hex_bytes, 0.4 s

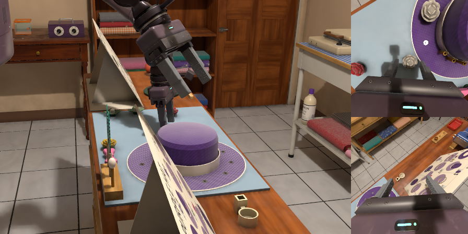R 39 232 781, 58 77 -28, -43 0 -90, 89. L -15 496 1246, 13 99 -4, -30 0 -95, 57. Base. Camera 546, 1 36 93, 100 -2 0

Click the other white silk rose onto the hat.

7FC7FF8058008008002FC7EE8028D28067E7801B96800800800
